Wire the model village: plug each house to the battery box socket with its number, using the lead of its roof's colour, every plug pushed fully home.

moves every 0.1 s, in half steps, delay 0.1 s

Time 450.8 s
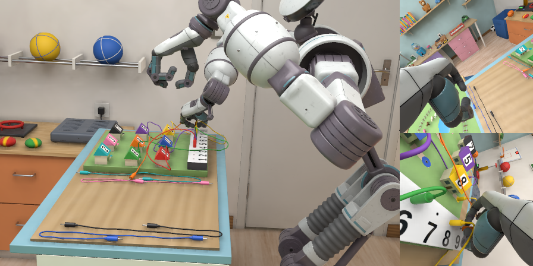C517 R501655791520577561405500532000t523545634i528571637m509556578e544558847 L485576593500600500600500490007t524461633i526421635m509446593e583581524

R500506500t502514492i502484491
Rt503516492i503483490
R500500500
R500498500
hold
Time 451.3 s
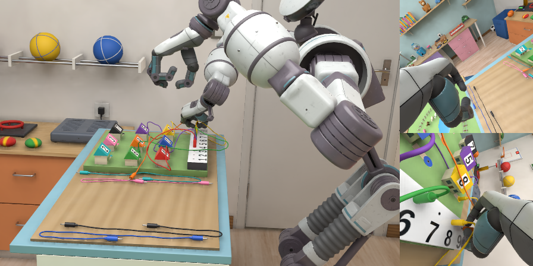C517 R501656791520577561405500532000t523545634i527571637m509556578e544559847 L485576593500600500600500490007t524461633i526421635m509446593e583581524

Rt502513493i503486492
Rt501508496i502490495
hold
hold
Rt501507496i501492495m500500501
R502498500t501503498i501497497m500499506
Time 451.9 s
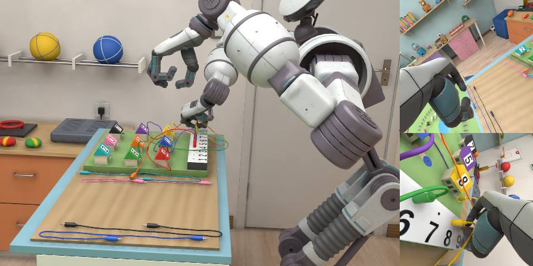C517 R501656791520577561405500532000t524544634i527571637m509556578e544558847 L485576593500600500600500490007t524461633i526421635m509446593e583581524

Rt500498499i500503498m500499507
R500498500t500496500i500505499m500498510
Rt499495500i499505499m500499511
Rm500500509
Rt500499500i500501500
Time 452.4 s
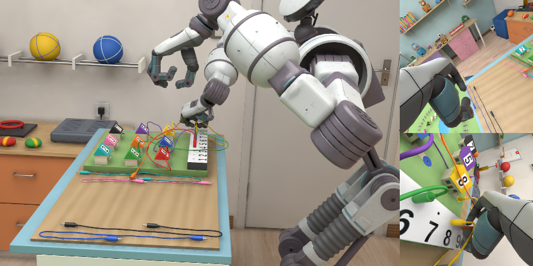C517 R501655791520577561405500532004t524541633i526576635m509553591e544558847 L485576593500600500600500490007t524461633i526421635m509446593e583581524

Rm499502502
hold
hold
R500494500
R500482502
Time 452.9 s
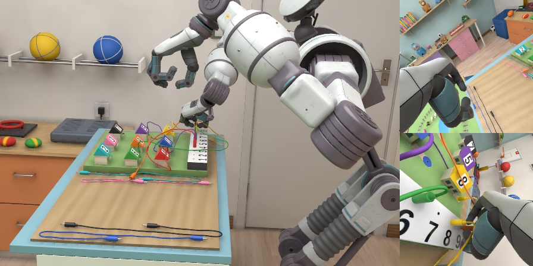C517 R501655791520577561405500532005t524540633i527577635m508555594e544558847 L485576593500600500600500490007t524461633i526421635m509446593e583581524

R500472502e509484505
R502468502m501500499e512478503
R502474502m501499499
R500486502
Rm500499499
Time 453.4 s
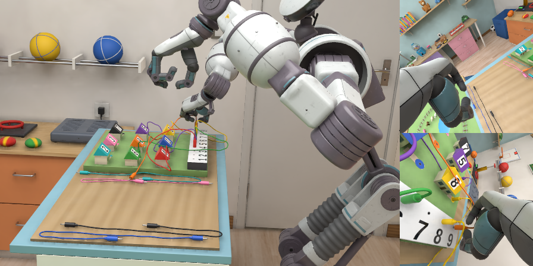C517 R501649791520577560405500532005t524540633i527577635m509554594e547555848 L485576593500600500600500490007t524461633i526421635m509446593e583582524

hold
hold
R502500504t500502500i500498500
R501500508502498498500t500505500i500495500
hold
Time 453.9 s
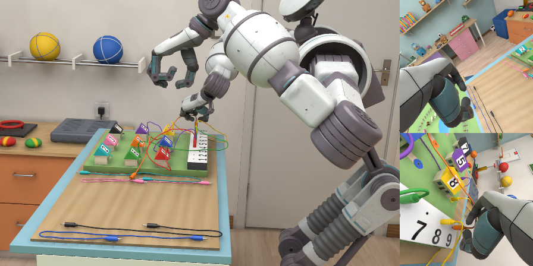C517 R501649792520577561405500531002t524542633i527575635m509554593e547555849 L485576593500600500600500490007t524461633i526421635m509446593e583581524

R500500502500500500500t500504500i500495500
R500502500t500503500i501495500
Rt500503500i501495500
Rt500503500i501495500
R500502500t500504500i500495500
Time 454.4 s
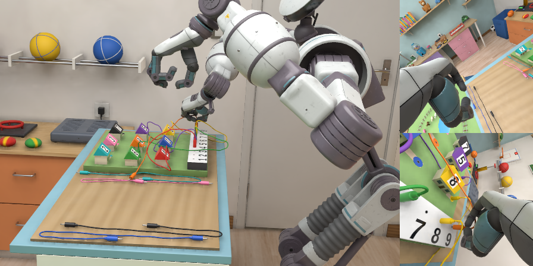C517 R501649792520577561405500531000t524547634i528568636m509554593e547555849 L485576593500600500600500490007t524461633i526421635m509446593e583581524

R500506500t500504500i499500500
R502512498t500501499i500498499
R502516498t502507496i502492496m500500498
R502516498t503512493i503486493m500499496
R504518500t503516491i503483490
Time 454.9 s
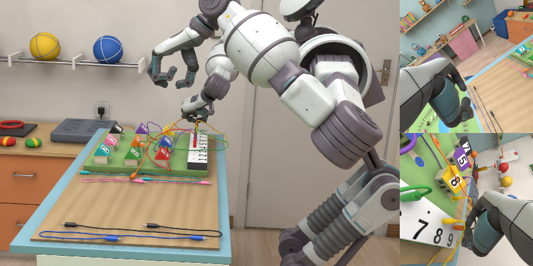C517 R501650792520577561405499531000t524548634i528567636m509554591e546556848 L485576593500600500600500490007t524461633i526421635m509446593e583581524

R506520503m500500496
R506522503m500500496
R508526503m500500496
R508530503m500500496
R507532505
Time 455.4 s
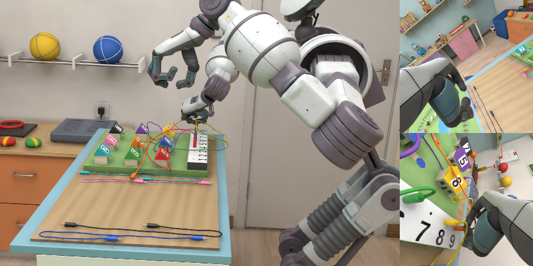C517 R501652791519577561405499532000t521548633i529567636m509553585e546557848 L485576592500600500600500490007t524461633i526421635m509446593e583582524

R507530507m500500496
hold
Rt507514494i501490495m500501497
Rt507513494m500501498
Rt507514494i501490495m500502498
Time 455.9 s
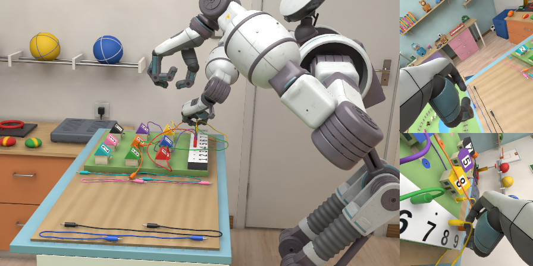C517 R501653791519577561405499531000t519550632i529562633m509554580e545558848 L485576592500600500600500490007t524461633i526421635m509446593e583582524

Ri502489494
hold
R505516509
hold
hold
hold
